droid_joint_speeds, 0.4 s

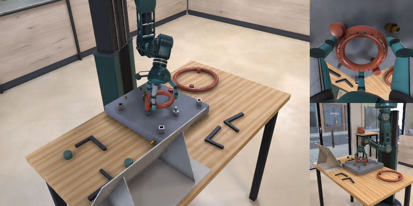R joints 49 -14 136 -26 -90 -145, 203 -214 103, -1 0 -100, 2 100 0, 124, tips 0 -72 154, 62 36 154, -59 34 155. Torso joints 751. Base. Camera 584 -1194 809, -31 76 -57, 94 35 -5

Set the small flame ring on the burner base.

[-0.01, -0.03, -0.06, -0.01, 0.08, 0.05, 0.26, 0.003, 0.000, 0.000, 0.000, 0.000, 0.000, 0.000, 0.000, 0.000, 0.000, 0.000, 0.000, 0.000]
